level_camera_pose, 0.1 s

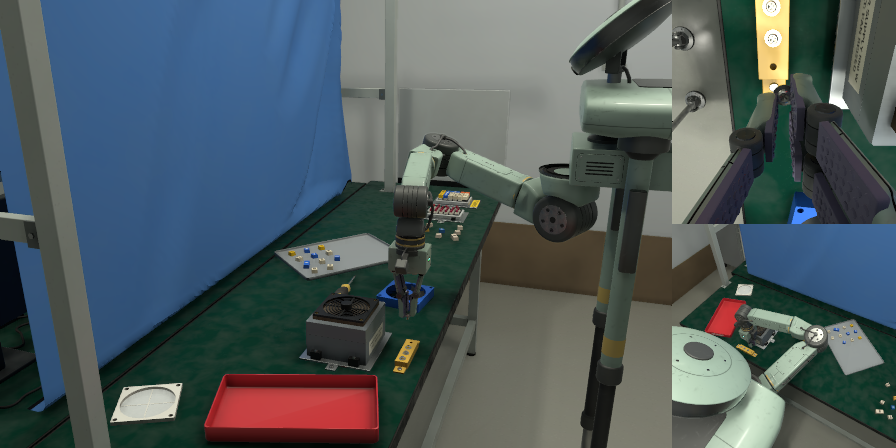R 150 614 1257, 0 100 0, -94 0 35, 7. Base. Camera 712, -1 31 95, 100 2 0
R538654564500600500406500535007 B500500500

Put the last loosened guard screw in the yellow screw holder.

R540661563500600500406500535006
